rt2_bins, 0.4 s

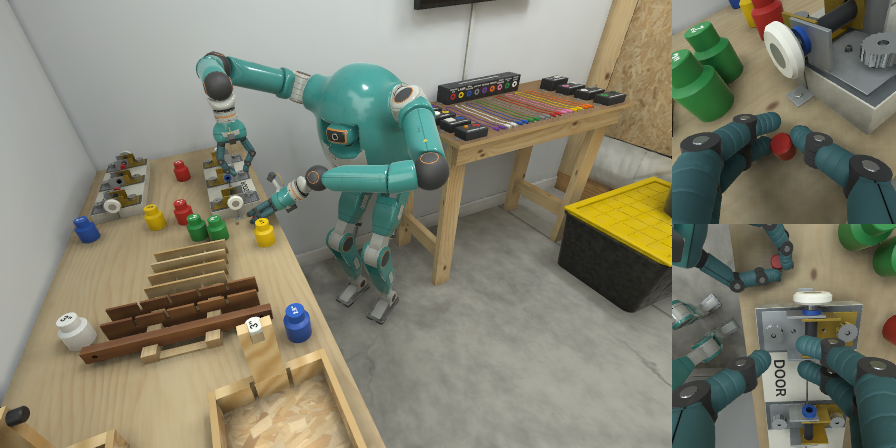R 538 -78 1004, 0 0 -100, 87 -49 1, 20, tips 0 -19 146, 12 18 146, -12 19 147. L 572 -7 879, 50 -71 -50, -86 -40 -31, 10, tips 0 13 146, 12 -11 146, -12 -16 147. Base. Camera 1083 754 1443, -62 -54 -57, -61 79 -7

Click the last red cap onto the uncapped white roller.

0 128 128 128 128 128 128 214 128 128 128 128 128 128 128 128 128 128 128 143 134 124 128 255 128 116 121 128 137 123 128 141 122 128 128 128
